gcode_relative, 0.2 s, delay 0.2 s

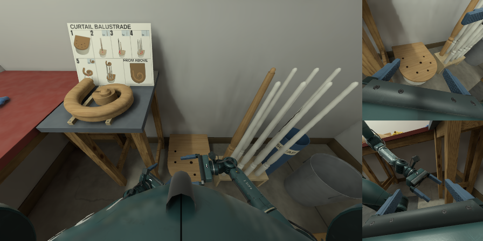R 353 -13 455, -4 99 -16, 100 4 3, 110. L 386 93 360, 72 -50 -48, -57 -82 -1, 110. Base. Head 0 46. Camera 110 0 1037, 70 0 -72, 0 -100 0

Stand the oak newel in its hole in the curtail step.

T1 G91 G1 X9.0 Y-11.0 Z8.2 A-1.0 B1.2 C-2.5 S70.0
M100 (base) -0.3 -0.3 0.0
